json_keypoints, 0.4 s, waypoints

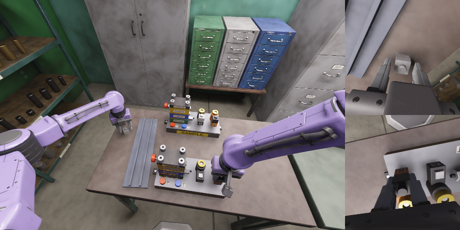R 336 -159 98, 0 0 -100, 7 100 0, 29. L 580 302 33, 0 0 -100, -43 90 0, 46. Base. Camera 128 7 670, 67 5 -74, 8 -100 0
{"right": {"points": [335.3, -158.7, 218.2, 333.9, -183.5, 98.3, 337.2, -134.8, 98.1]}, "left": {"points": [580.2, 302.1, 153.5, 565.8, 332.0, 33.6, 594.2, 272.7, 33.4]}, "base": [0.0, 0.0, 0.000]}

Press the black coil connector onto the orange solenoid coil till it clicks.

{"right": {"points": [337.1, -159.3, 218.9, 335.3, -179.3, 99.0, 338.2, -140.6, 98.8]}, "left": {"points": [580.0, 301.4, 143.3, 565.8, 331.2, 23.4, 594.2, 271.9, 23.3]}}
